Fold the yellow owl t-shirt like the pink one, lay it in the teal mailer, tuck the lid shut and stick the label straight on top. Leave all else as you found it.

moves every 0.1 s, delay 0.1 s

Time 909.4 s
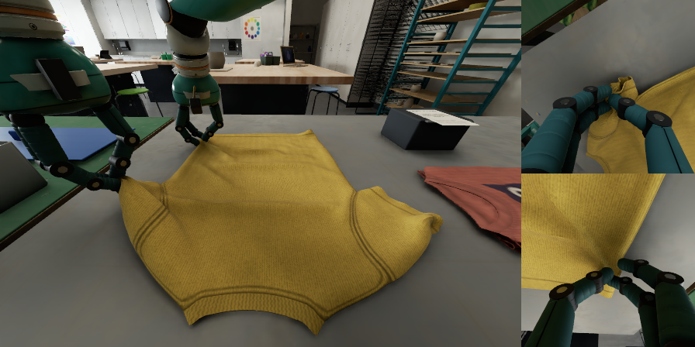C535 R465542351489597522404496472007t500492644i512523646m488509646e527473290 L450533297500600500551500586000t500509644i512497646m488498647e382456272 E500535

R499492500501502503500t500483501m500515500 L506486500500497500500
R499492500502502502500i500502500 L507487500499497500500
R499492500503502502500m500505500 L508487499499497500500
R498493500503502502500 L508487499500497500500
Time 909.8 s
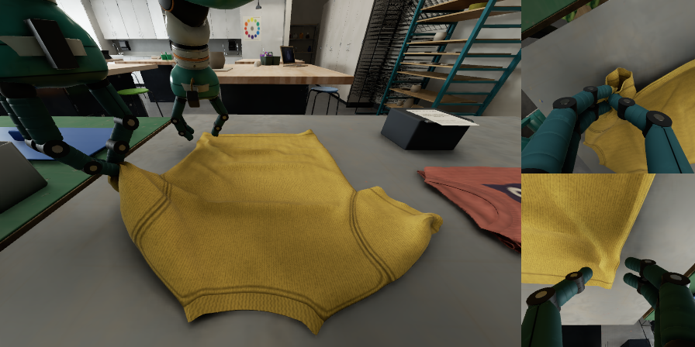C535 R464538351486596525404493474042t500470646i512530647m488529647e531471292 L452527297500600500547500589000t500509644i512497646m488498647e383453273 E500535

R499493501503502502500 L509488499500498500500
R498494501503502502500 L509489500500498500500
R499494502503502502500 L510489500500497500500
R499494501503502501500 L511490499500497500500
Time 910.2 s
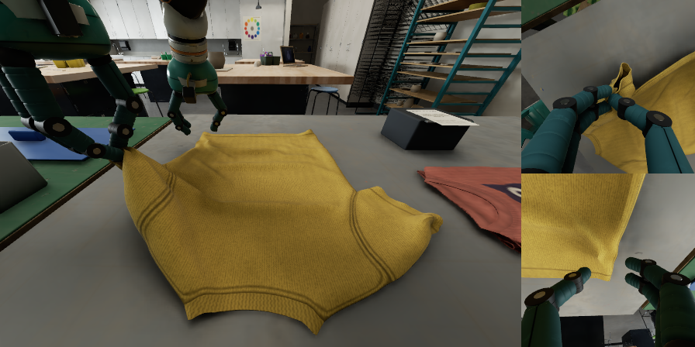C535 R464535352484594530403491477044t500469646i512530647m488530647e535469293 L456522296500600500543500590000t500509644i512497646m488498647e386451275 E500535

R499494500503503501500 L511491499500497500500
R499494500502503502500 L512491499500497500500
R500494500502502502500 L512492499500497500500
R500494500502502502500 L513493499500496500500
